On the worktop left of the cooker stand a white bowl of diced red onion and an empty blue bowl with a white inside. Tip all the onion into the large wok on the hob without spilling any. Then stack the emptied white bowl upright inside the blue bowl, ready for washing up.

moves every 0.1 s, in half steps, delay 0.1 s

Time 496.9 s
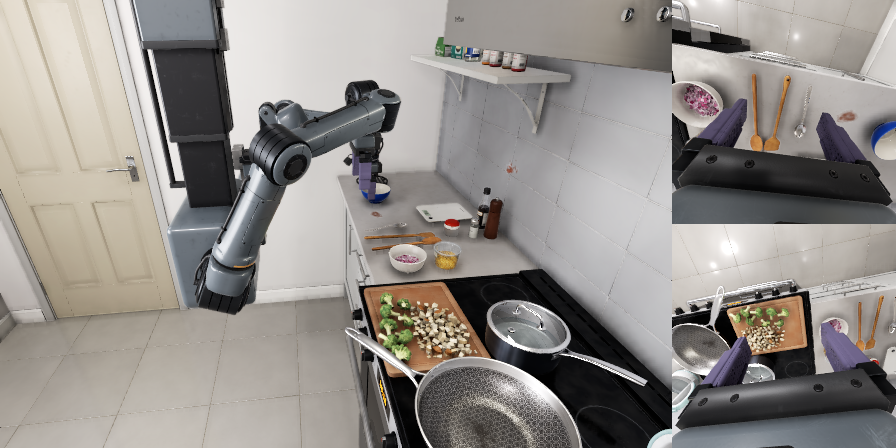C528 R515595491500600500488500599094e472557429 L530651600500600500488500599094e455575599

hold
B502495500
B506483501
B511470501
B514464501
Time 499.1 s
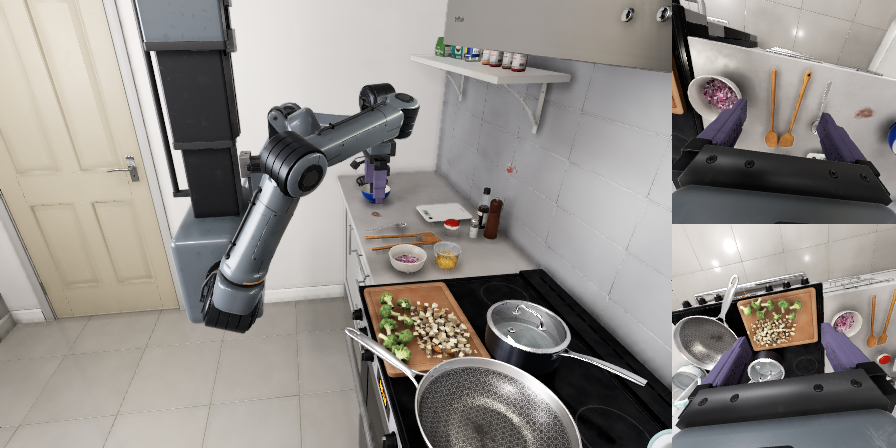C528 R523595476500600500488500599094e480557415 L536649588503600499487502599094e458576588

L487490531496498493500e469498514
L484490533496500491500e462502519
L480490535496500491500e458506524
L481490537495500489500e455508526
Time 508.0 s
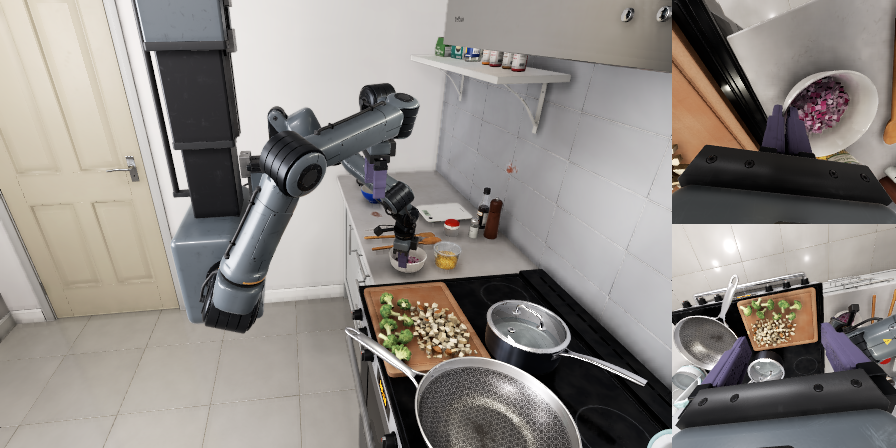C528 R523595476500600500488500599094e480557415 L556690533506599515539484591007e496592562

L501448497500494500500
L502432499502490499500
L499414496503488498500e479456480
L497404492503488498500e475452474
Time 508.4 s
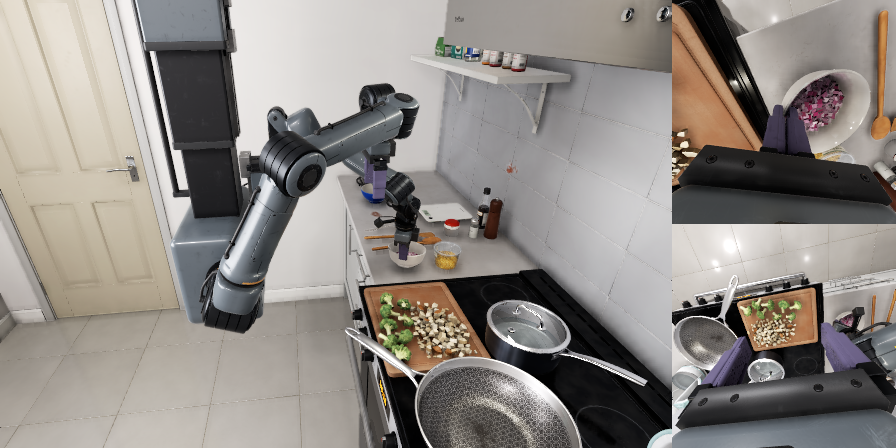C528 R523595476500600500488500599094e480557415 L556678532505599515534485593006e492586560

L496404491503488498500e471448464
L494412487503486498500e470446455
L495432489503488498500e474454458
L497456492503494501500e479468466
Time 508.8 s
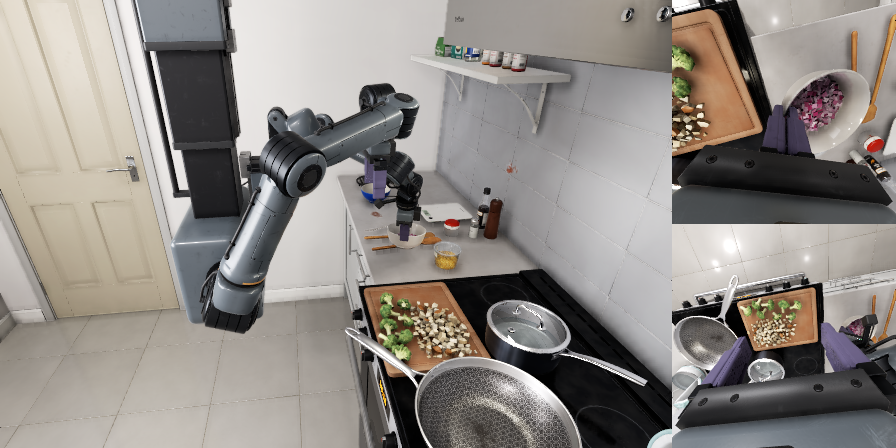C528 R523595476500600500488500599094e480557415 L555658529504598517524483596006e486575552

L498478497503498501500e489482481
Le496492493
hold
hold
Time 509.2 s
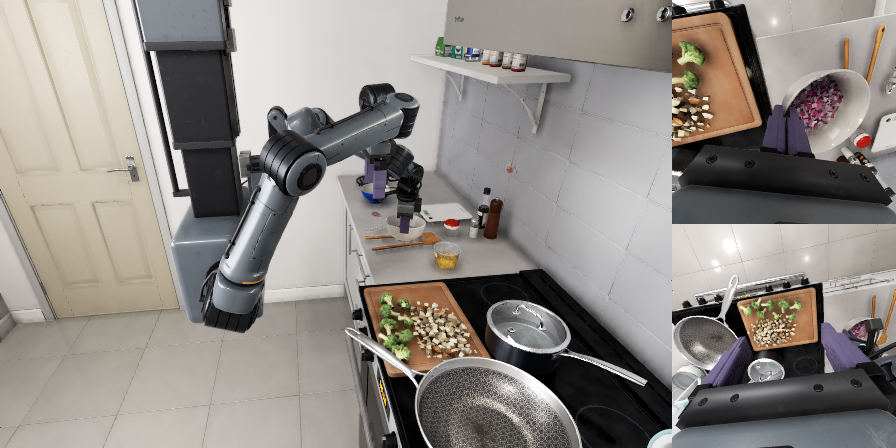C528 R523595476500600500488500599094e480557415 L554654529504598518522482596006e485573550

hold
hold
hold
hold
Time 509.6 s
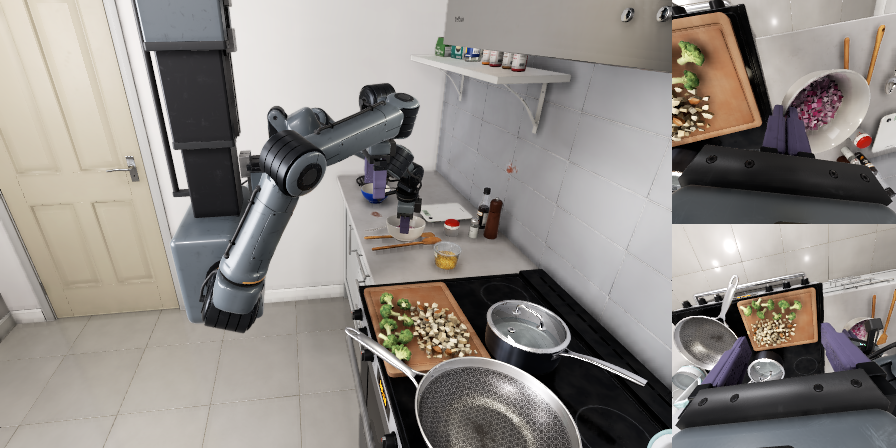C528 R523595476500600500488500599094e480557415 L554654529504598518522482596006e485573550

hold
hold
B500498500
B500493500
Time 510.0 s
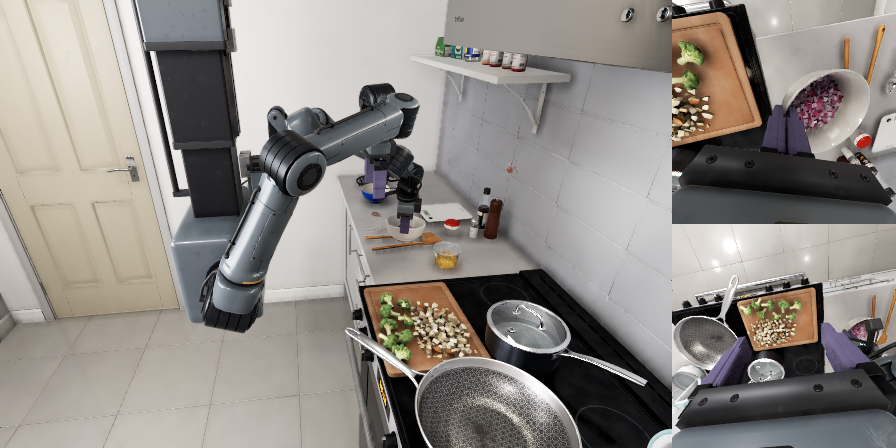C528 R523595476500600500488500599094e480557415 L554654529504598518522482596006e485573550

B500484500
L501498497502500499500 B500475500
B500466500
B500459500
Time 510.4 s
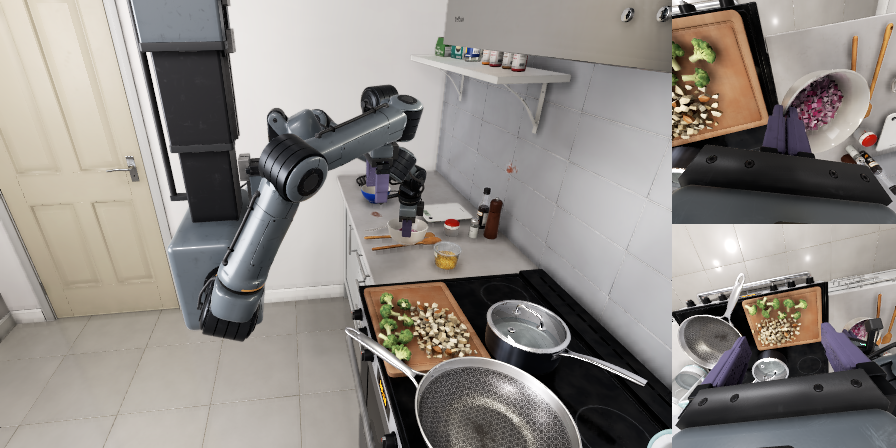C528 R524595466500600500488500599094e481557405 L556654519504598518522482596006e486573540

B500453500
B500447499
B500442499
B500437500
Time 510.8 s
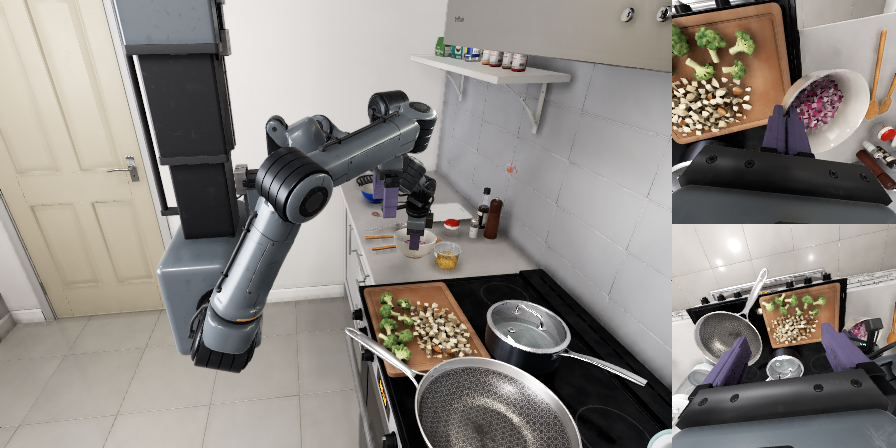C528 R526595447500600500488500599094e483557389 L558654499504598518522482596006e488573524

B500434500
B500432500
B500431500
B500431499
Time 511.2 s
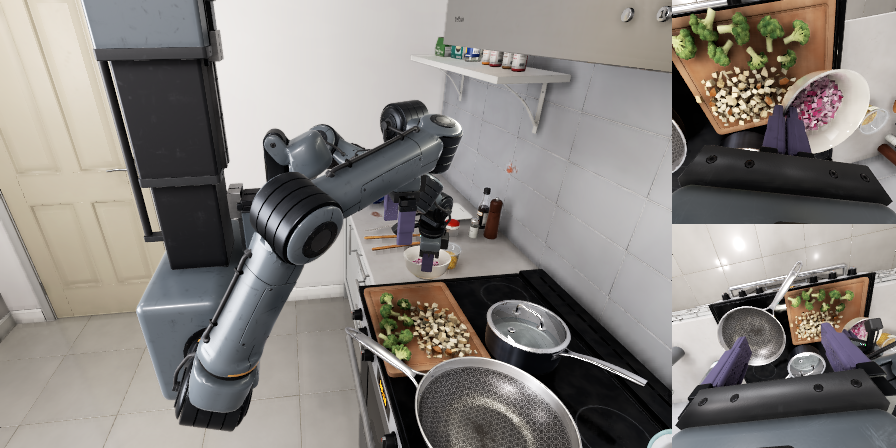C528 R530595414500600500488500599094e487557352 L562654466504598518522482596006e493573488

B500432499
B500433500
B500437500
B500441500
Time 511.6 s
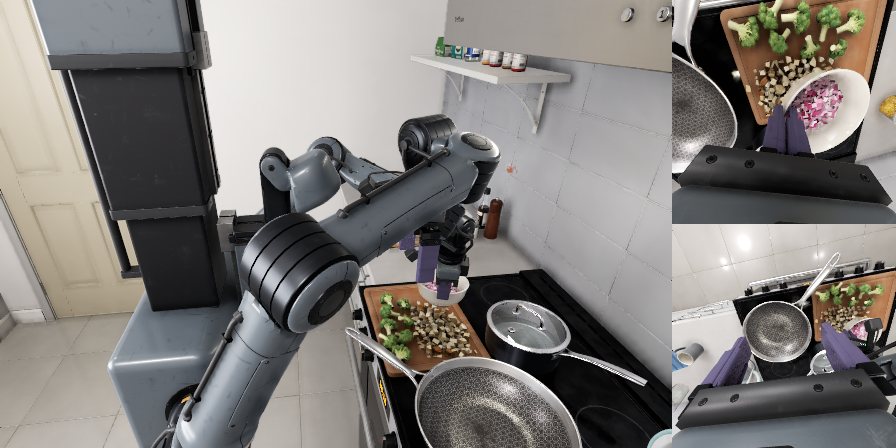C528 R534595384500600500488500599094e491557323 L566654436504598518522482596006e496573458

B500446500
B500452500
B500459499
B500466499
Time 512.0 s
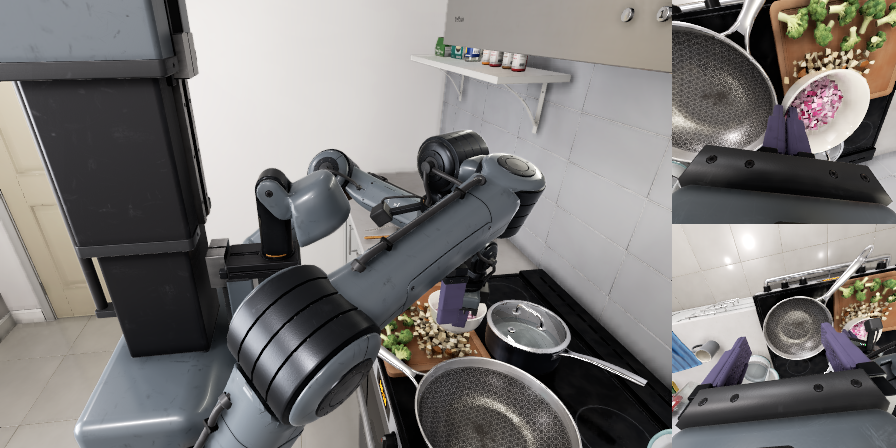C528 R537595363500600500488500599094e493557302 L568654415504598518523482596006e499573437

B500474500
B500482500
B500491500
hold
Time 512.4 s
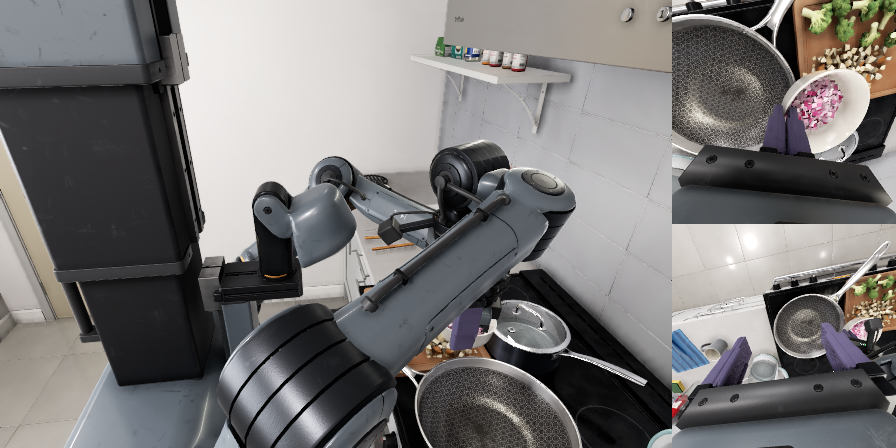C528 R538595354500600500488500599094e494557293 L569654406504598518523482596006e500573428

hold
hold
hold
hold
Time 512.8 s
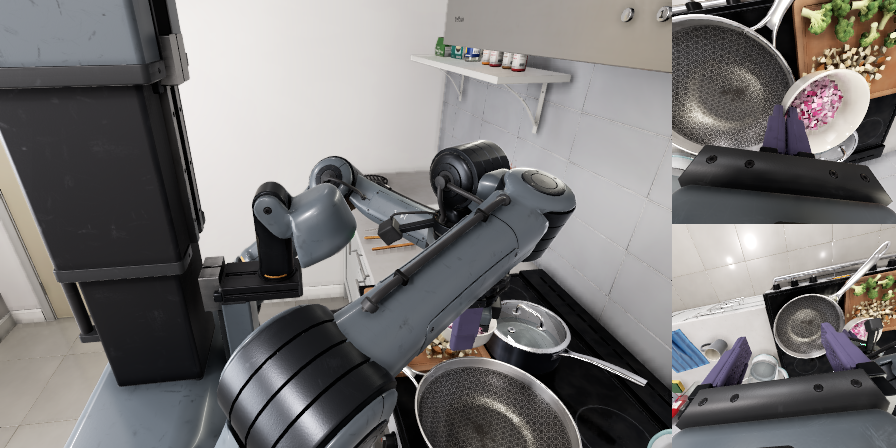C528 R538595355500600500488500599094e494557293 L569654407504598518523482596006e500573429

hold
L504496485496496501500
L506496467489492502500
L510494447481488504500
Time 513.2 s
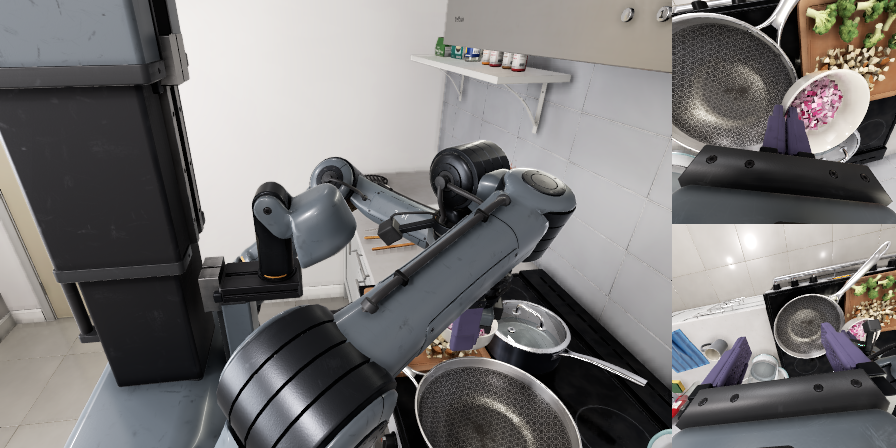C528 R538595355500600500488500599094e494557293 L570654403503599514520486597006e501574428

L514490435473484504500
L516488431471482503500
L515488434471482503500
L514490439468482503500
